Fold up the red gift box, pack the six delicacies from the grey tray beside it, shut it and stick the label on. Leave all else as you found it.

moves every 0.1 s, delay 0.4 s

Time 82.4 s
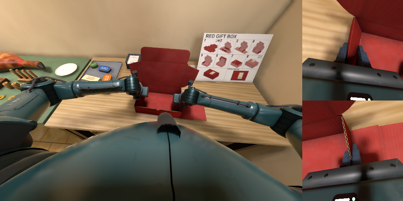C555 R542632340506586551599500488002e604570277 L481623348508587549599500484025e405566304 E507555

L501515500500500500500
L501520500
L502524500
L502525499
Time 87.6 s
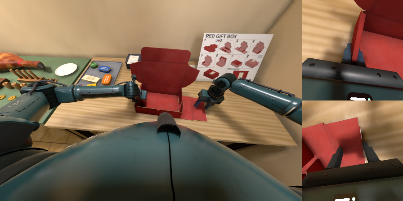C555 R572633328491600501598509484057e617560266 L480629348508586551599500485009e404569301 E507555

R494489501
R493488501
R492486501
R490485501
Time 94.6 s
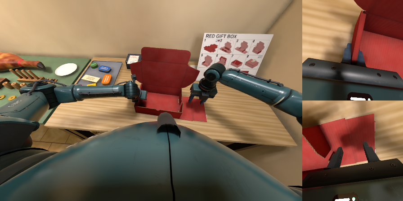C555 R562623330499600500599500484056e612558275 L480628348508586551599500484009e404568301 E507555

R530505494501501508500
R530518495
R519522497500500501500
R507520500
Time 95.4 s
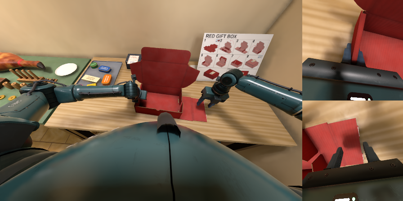C555 R574627327490599502598511483056e619558264 L480628348508586551599500484009e404568301 E507555

hold
R497504501
R494501501
R489500502
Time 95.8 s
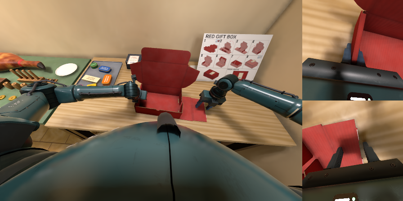C555 R575633328490599502598510483056e618560265 L480629348508585551599500484009e404569302 E507555

R486500503
R491500502
hold
hold
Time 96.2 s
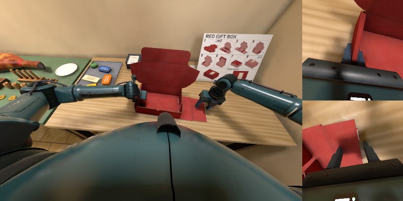C555 R574633327491600501598509483056e618560265 L480629348508586551599500484009e404569301 E507555

R494499501
R494498501
R494496500
R494494500
R494492501
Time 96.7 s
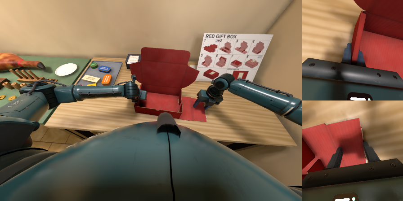C555 R571633328491600501598509483057e617561267 L479629348508586551599500484009e403568301 E507555

R494491501
R493491501
R492492501
hold
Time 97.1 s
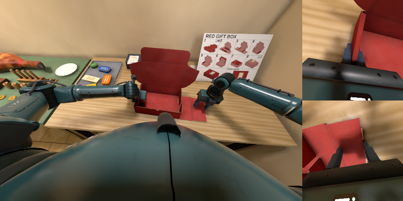C555 R571632328491600501598509483057e617560266 L479629348508586551599500484009e403568301 E507555

hold
hold
R492494501
R489488501
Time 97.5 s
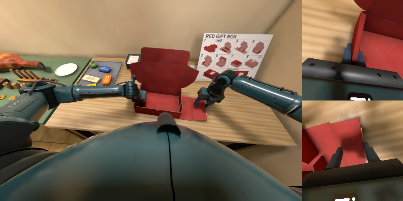C555 R571628328491600501598509483057e617559267 L479629348508586551599500484009e403568301 E507555

R487486501
R485488502
R484490502
R483491502
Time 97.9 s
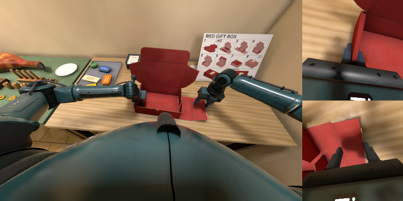C555 R570627328492600501598509483057e617559267 L479629348508586551599500484009e403568301 E507555

R482493502
R481495502
R480497502
R484497502500500501500
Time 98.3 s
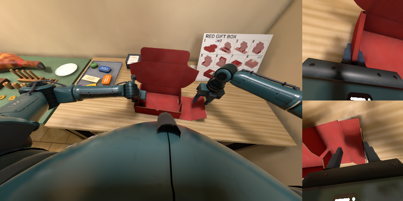C555 R567621329492600502598508483058e617558269 L479629348508586551599500484009e403568301 E507555

R491502502500500498500
R498508501499500496500
R506512500499500494500
R510513498499500494500e499499502
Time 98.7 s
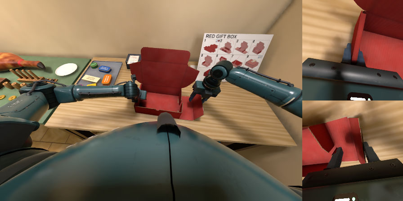C555 R560618330491600501598509483056e614558272 L479629348508586551599500484009e404568301 E507555

R508509499
R503503500500500499500
hold
hold
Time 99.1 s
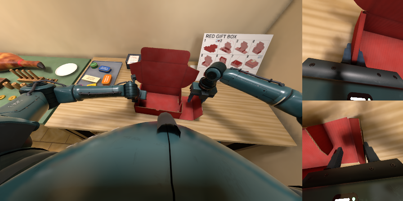C555 R560622330498600500599502483056e612559275 L479629348508586551599500484009e404568301 E507555

R500500500500500500460
R500500500500500500460
R500501500500500500460
R499501500500500500460
R499501500500500500462
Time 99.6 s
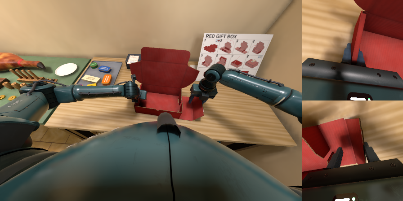C555 R562623329500600500599500483056e612558275 L479629348508586551599500484009e404568301 E507555

hold
hold
hold
hold
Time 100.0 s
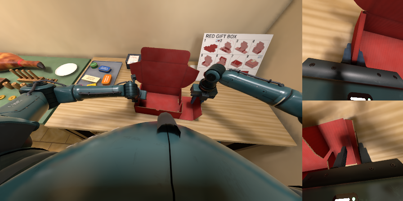C555 R562623329500600500599500483028e612558275 L479629348508586551599500484009e404568301 E507555

hold
R499496500499500499500
R496487500499500497500
R490478500499500496500
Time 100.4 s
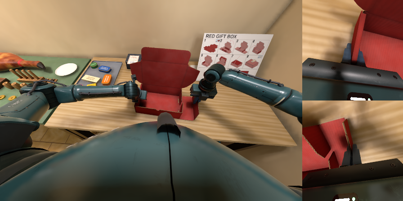C555 R561623329500600500599500483002e612558275 L480629348508586551599500484009e404568301 E507555

R484473501499500495500
R478472503499500495500
R474475504499499496500
R470480504499499496500
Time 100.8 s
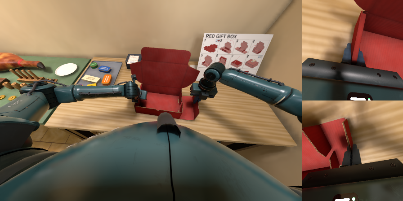C555 R561620329502600500599498483002e612557276 L480629348508586551599500484009e404568301 E507555

R467486505499500495500
R469491505499500496500
R475496504499499497500
R484499502
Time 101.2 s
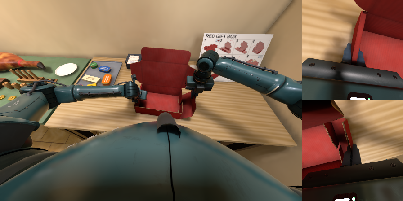C555 R553609331510599499598490483002e605554284 L480629348508585551599500484009e404568301 E507555

R492500501
Re499498501
hold
hold
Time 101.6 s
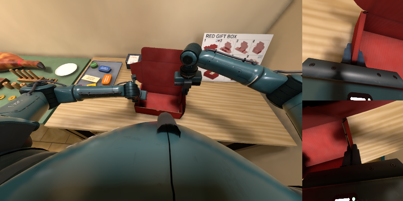C555 R541605333518598497597482483002e594553292 L480629348509585551599500484009e404568301 E507555

R497501500500500502540
R497500500500500502540
R497500500500500502540
R499500500500500501540
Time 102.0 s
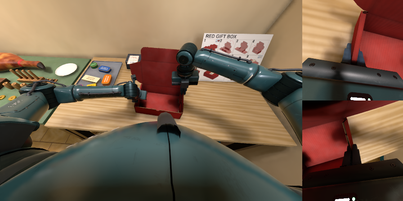C555 R540605333519598497597481483002e592552294 L480629348509585551599500484009e403568301 E507555

R500501500500500500536
hold
hold
hold
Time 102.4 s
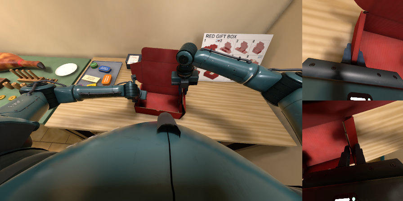C555 R539605333518598497597482483020e592552294 L480629348509585551599500484009e404569301 E507555

hold
hold
R509495499502500504500
R526485495506499511500
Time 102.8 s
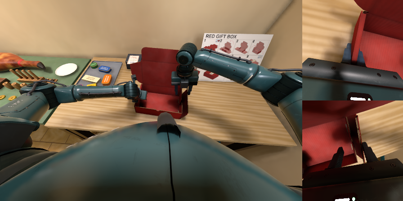C555 R539605333518598497597482483056e592552294 L480629348509585551599500484009e404569301 E507555

R540481493508499513500
R547486494508499509500
R549495496507500504500
R552502497507500501500e533494459
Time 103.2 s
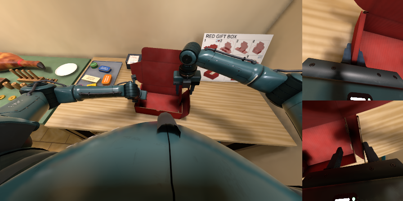C555 R542603332514599500598487483056e595552292 L480629348509585551599500484009e404569301 E507555

R546514500508500499500e526496463
R533530503511500498500
R510529505512500497500
R485512506511500498500
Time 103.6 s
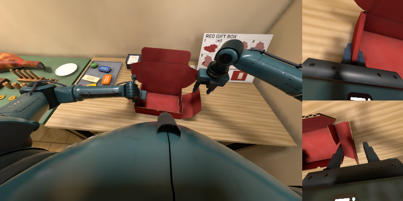C555 R562598330502599512599500483056e615550275 L480629348509585551599500484009e404569301 E507555

R468497507510500499500
R464493506509500498500
R464494506509500498500
R463494506509500499500
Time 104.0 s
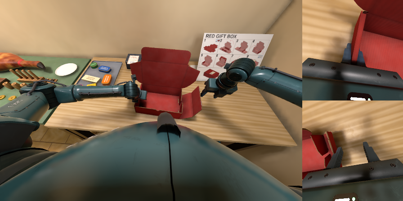C555 R572608331505596527599500483056e622551262 L480629348508585551599500484009e403568301 E507555

R465497506507500499500
R469501505e480505522
R472506505
R475511505
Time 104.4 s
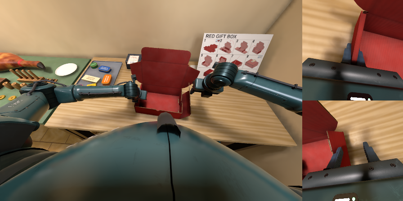C555 R557605334507591541599500483056e617554269 L480629348508585551599500484009e404568301 E507555

R479517504
R484522503
R490524502
R496524501
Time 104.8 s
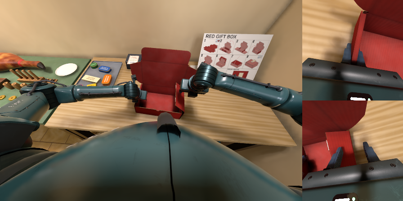C555 R544606336508589545599500483056e609558279 L480629348508585551599500484009e404569301 E507555

R500525500
R502525500e500507497
R503519500
R502509500
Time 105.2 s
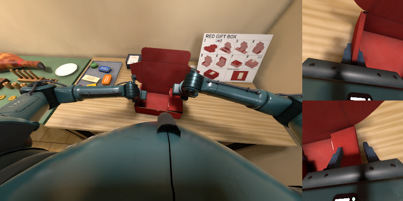C555 R538615337508589545599500483056e603563282 L480629348508585551599500484009e404569301 E507555

hold
hold
R503502500501500499460
R504504500502500499460
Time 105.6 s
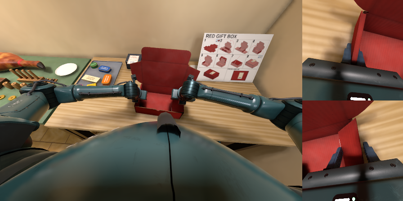C555 R538623337507589545599500483057e602566281 L480628348508585551599500484009e404568301 E507555

R504505499503500499460
R504504499503500499464
R504504499503500499500
R504504500
R502506500502500500500
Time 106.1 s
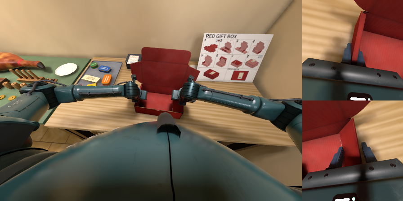C555 R539624337508588546599500483044e603567280 L480628348508585551599500484009e404568301 E507555

R500508500502500500500
R500511500
R499515500
R499519500
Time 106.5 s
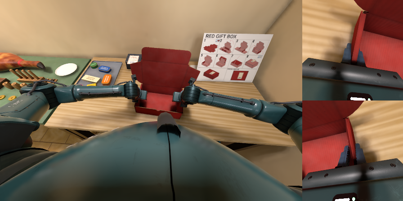C555 R541625336509586550599500483014e604567278 L480628348509585551599500484009e404568302 E507555

R498522499499499500497
R498522500
R498523499
R498523499
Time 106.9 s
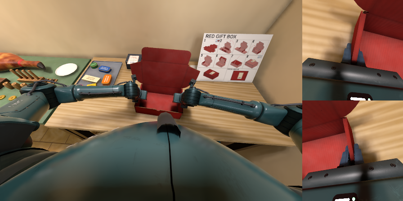C555 R542626336509584553599500483010e604568277 L480629348509585551599500484009e404569302 E507555

R498520499
R498511499
R498504500
R498502500
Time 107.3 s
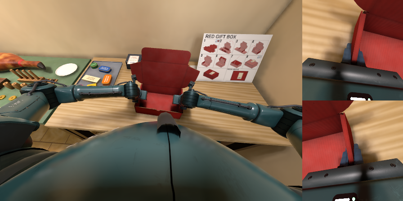C555 R542630337509584553599500483009e604570277 L480629348508585551599500484009e404569302 E507555

hold
hold
R499500500502500500511 L500501501501500500511
R500498500e501496501 L500499501
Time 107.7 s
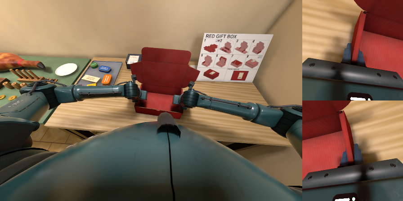C555 R542630336509586551599499483009e604570277 L480628348509585551599500484009e404568302 E507555

R501499500501500495500 L499499501502500505500
R503500500500500491500 L498500501503500509500
R502501500499499489500 L499501500503500511500
R502502500499500489500 L498502500502500511500
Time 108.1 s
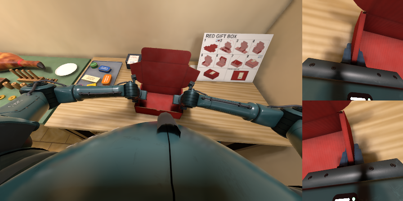C555 R542630336509585551599500483015e604570277 L480628347509585551599500484014e404568301 E507555

R501506500499500493500 L499506500502500507500
R500511500 L500511501
R501516500 L500515500
R500519500 L500519500
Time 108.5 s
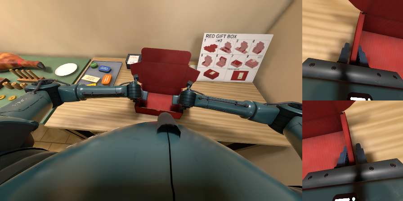C555 R543629336518584551598489484020e601569280 L479628348499584554598511484020e407569303 E507555

R501518500 L500518500
R501516501 L500516500
R501509501 L500509501
R501502501 L500503501
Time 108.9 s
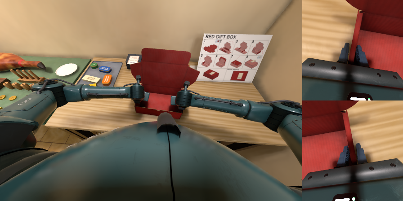C555 R543630336522584550597484484020e599570282 L479629348495584555597517484020e410570305 E507555

R501501502 L500501502
hold
hold
L500503501
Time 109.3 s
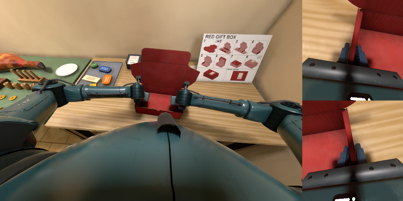C555 R543631336522585548597484485020e599570282 L479629348495585553597516483020e410569305 E507555

R501503501501500499513 L500503501501500500514
hold
hold
hold
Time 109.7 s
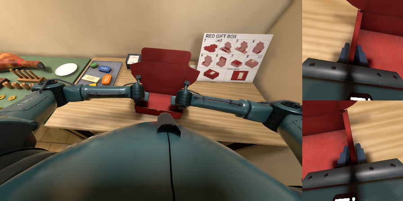C555 R543630336522584549597483484020e599570281 L479629348494584554597517483020e410569304 E507555

R499500501501501501500 L500500500500500499500
R497483501502501507500e509492498 L501483500499499493500e489490499
R495463500503500512500e517484495 L502463499498499488500e481482498
R494453493500500512500e518480495 L502453493496500489500e481479499
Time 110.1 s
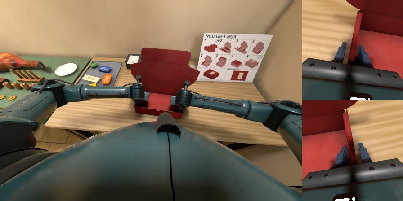C555 R543630336523584549597483484033e599570281 L479629348495584554597517483034e409569304 E507555

R494456486495500509500 L500456486492500493500
R496466485493500505500 L498466485491500497500
R498477486493500503500 L498477486493500500500
R499489491495500501500 L498489492496500501500
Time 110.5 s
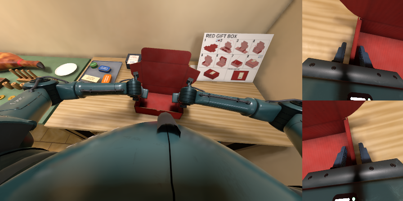C555 R542622335516585550598492483033e603566280 L479621347502585553598508484034e405565304 E507555

L500496497
L500500500
hold
R500497500 L497500501500500500532
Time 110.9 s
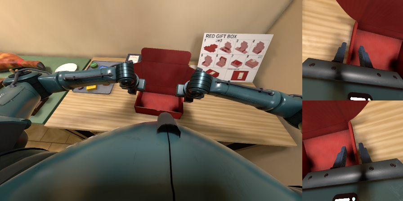C555 R540607329507590543599500483033e607560279 L479606341507590543599500483034e401559304 E507555

R503479499 L484498502
R506460498 L469496503
R512452496501498499500 L453493504
R520454495501497499500e516473492 L443492506e456480465
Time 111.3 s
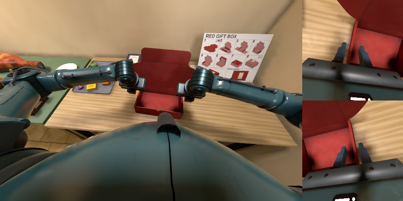C555 R540606329507591541599500483033e607560280 L479605340507591542599500483034e401558304 E507555

R527458494500496498500 L439492508500501500500
R532461492500495498500 L439493509499502500500
R534464492501495498500 L439496511499506501500
R535465492501495498500 L440498513499510501500
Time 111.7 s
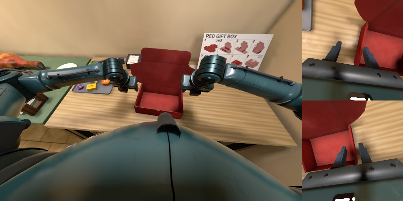C555 R543592328507590542599499485033e609554280 L466603341507591542599500483064e390555297 E507555

R536465491501495497500 L440500515498512501500
R536464491501496497500 L440500516498512502500
R536464492501496498500 L440500516498512502500
R535466492501495498500 L440501515498512502500
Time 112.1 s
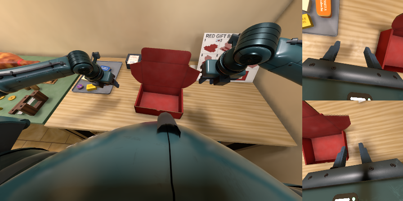C555 R558572324506590544600497492033e621541267 L436600346510591540597500477066e371544275 E507555

R528473493500496498500 L441501515498513501500
R520480495500498498500 L441501515498513501500
R510490499500499499500 L440501515498512502500
R504497500 L442501514498512502500e505500513
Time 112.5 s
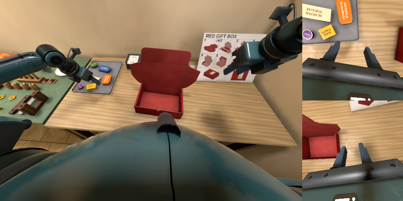C555 R572558321506589546600494499033e627537257 L414599352515592536592500462066e368541268 E507555

L453500511499510501500e506500516
L467500509499507501500e507504514
L482501505
L494501502500501501500
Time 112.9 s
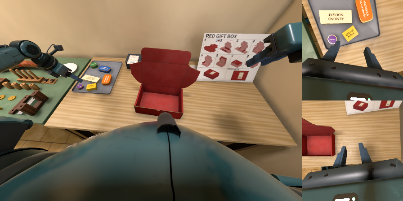C555 R581549319506588546600492503033e629534250 L388599359520593530584500445066e368541268 E507555

hold
hold
hold
hold
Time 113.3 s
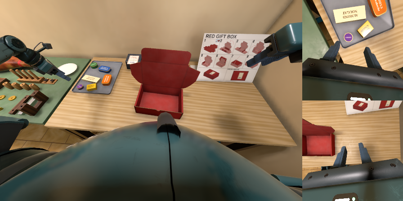C555 R581549319506588546600492503033e629534250 L373600363523594526577499436066e371543274 E507555

L500500499
hold
hold
L500500500
hold
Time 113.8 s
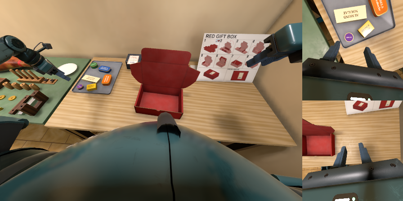C555 R581549319506588546600492503033e629534250 L373600363522594526577500436066e371543274 E507555

hold
L501519510
L503539519
L505549520
L505546515
L504536508
L502525502
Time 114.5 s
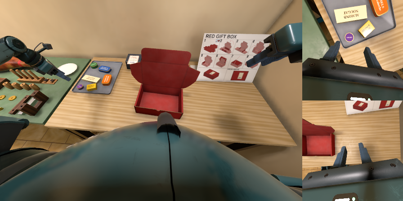C555 R581549319506588546600492503033e629534250 L372602364522594527577500436066e371544276 E507555

L500519500
L500517500
L500511500
L500504500
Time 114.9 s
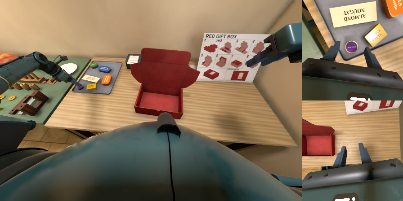C555 R581549319506588546600492503033e629534250 L375621371522594526577499436066e379553285 E507555

hold
hold
L500500500500500500464
hold
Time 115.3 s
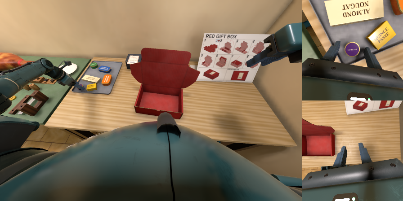C555 R581549319506588546600492503033e629534250 L375628371522594526577500436066e381556286 E507555

hold
hold
hold
hold
L500497500
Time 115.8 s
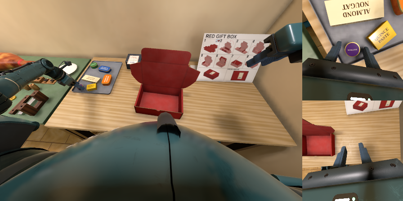C555 R581550319506588546600492503033e629534250 L375628371522594527577500436056e381556286 E507555

L500484500
L501468500e490482493
L506453496
L512447491500498500500
